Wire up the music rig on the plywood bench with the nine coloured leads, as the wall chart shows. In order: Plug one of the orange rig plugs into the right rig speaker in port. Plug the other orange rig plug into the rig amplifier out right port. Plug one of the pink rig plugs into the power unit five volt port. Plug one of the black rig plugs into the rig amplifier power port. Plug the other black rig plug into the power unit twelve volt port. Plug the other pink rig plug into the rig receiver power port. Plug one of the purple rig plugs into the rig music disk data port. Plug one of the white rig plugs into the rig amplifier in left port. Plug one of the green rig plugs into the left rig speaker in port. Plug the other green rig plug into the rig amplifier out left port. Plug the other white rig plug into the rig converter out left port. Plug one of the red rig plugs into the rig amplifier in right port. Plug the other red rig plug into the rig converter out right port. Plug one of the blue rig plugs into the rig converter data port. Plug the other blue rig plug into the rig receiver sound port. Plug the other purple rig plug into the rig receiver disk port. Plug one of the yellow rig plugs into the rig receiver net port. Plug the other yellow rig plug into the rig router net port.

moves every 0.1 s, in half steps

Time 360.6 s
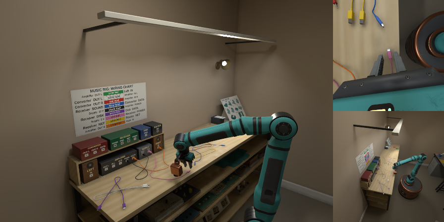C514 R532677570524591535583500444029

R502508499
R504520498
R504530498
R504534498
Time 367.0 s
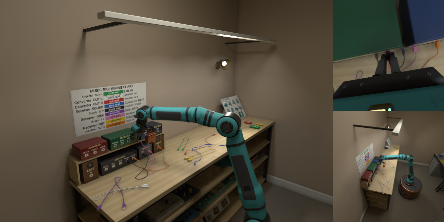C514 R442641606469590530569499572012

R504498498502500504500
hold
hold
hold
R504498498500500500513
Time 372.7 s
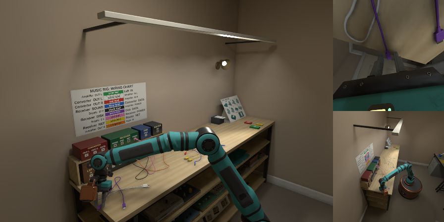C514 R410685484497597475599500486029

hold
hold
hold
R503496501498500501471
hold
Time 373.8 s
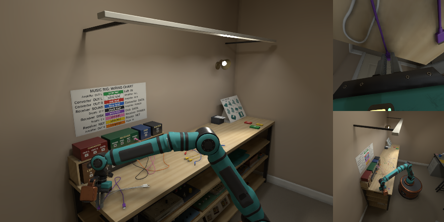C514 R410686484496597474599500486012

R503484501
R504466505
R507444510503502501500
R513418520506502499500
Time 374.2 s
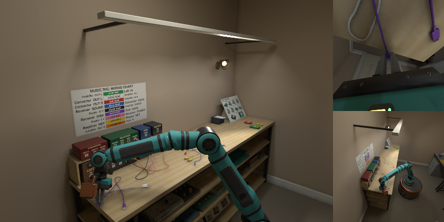C514 R410680485496597475599500486012

R518396531511502500500
R522376545515508500500
R526362554517518499500
R527354558518536501500
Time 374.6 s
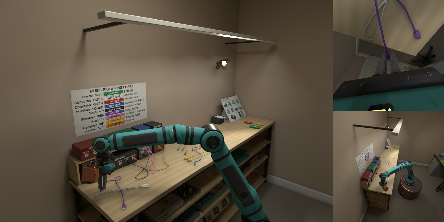C514 R413660492495598483598501480012

R526352561516554502500
R526350561512570503500
R526350561508580508500
R523350560502584514500
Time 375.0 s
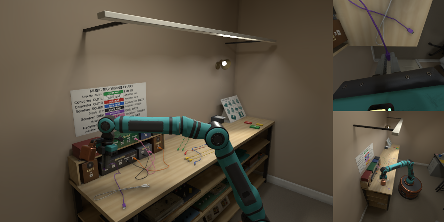C514 R417636502488599492582505444012

R522346556496586526500
R518346551490586537500
R515342546484586548500
R511338541475584559500
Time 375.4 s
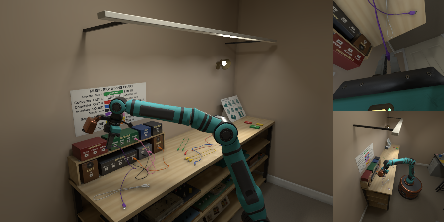C514 R420611510466594498543513411012

R509334535468582566500
R506330530461578571500
R506328528456574575500
R507326527450570576500
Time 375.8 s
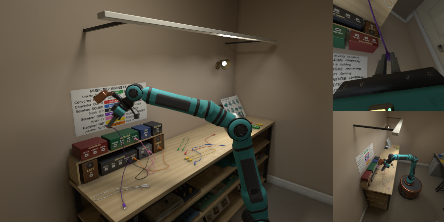C514 R420587515436577502501503400012

R508326529447566575500
R512324528446562571500
R513326529446558567500
R514330529454550555500
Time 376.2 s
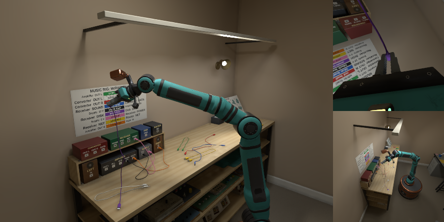C514 R422556520411544513468463413012

R519332529463542544500
R518336527476530530500
R518342527488520518500
R517362523
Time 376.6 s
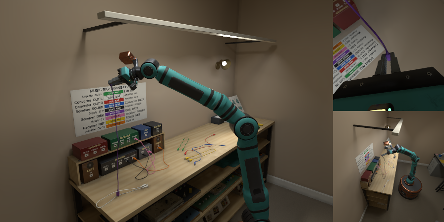C514 R425529525408532523462446425012

R515388520500506504500
R512422512
R509450507
R506476504503500501500
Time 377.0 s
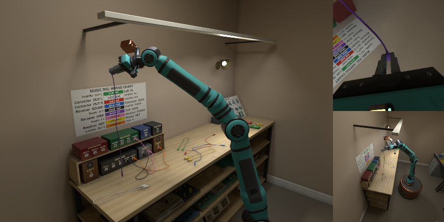C514 R426517527408531525461446425012

hold
R504494500
hold
hold
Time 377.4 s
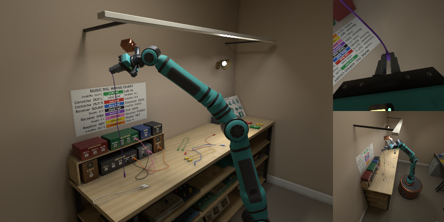C514 R426516527408531525462446425012

hold
hold
hold
hold
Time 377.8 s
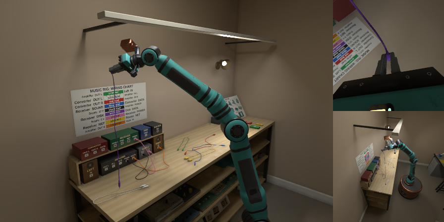C514 R426516527408531525462447425012

hold
hold
hold
hold
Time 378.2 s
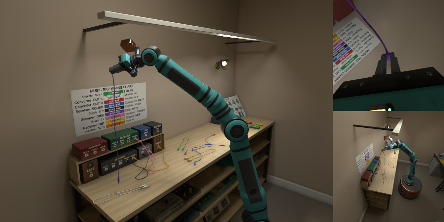C514 R426516527408531525462447425012

R505498502
R513500505
R524504511499500498500
R552514524499500494500
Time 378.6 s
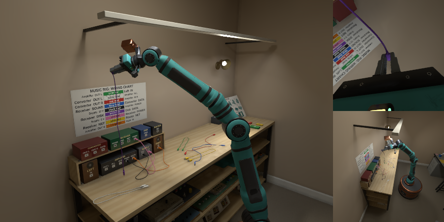C514 R428517528408531525461447425012

R579526538502498488500
R607538552501498482500
R626546561503498477500
R637552565503498471500
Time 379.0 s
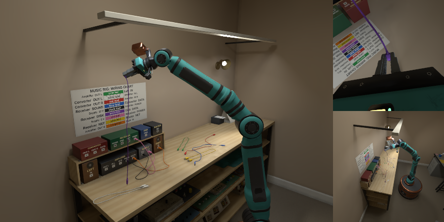C514 R445524536411539524457451424012

R640556566501498467500
R637556570501500462500
R633554571500502461500
R619556575500502461500
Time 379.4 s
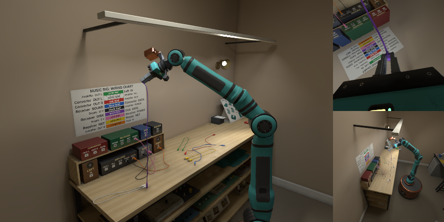C514 R464532545419554524450460423012

R605560577500504461500
R580578581501504462500
R557600582501506462500
R533624586501506462500
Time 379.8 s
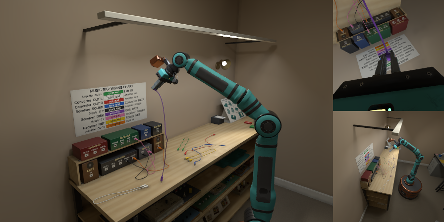C514 R479544558433570525442471424012

R515642590499506463500
R500652591497504462500
R492656593495504463500
R488656592495504463500
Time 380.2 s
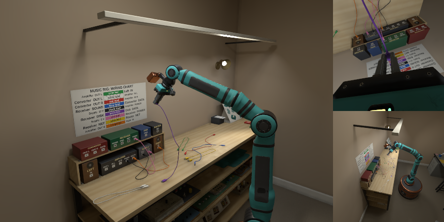C514 R480569573449582525435483426012

R485656591494504466500
R483656592495502467500
R483654592496502471500
R483654592497502477500
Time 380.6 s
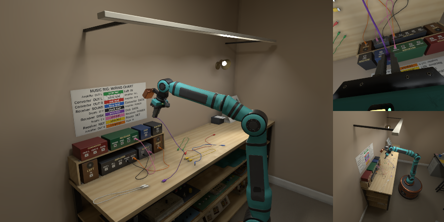C514 R476598591468592523431494428012

R481652593498502481500
R478652595498500486500
R472650597497500488500
R465642596498500490500
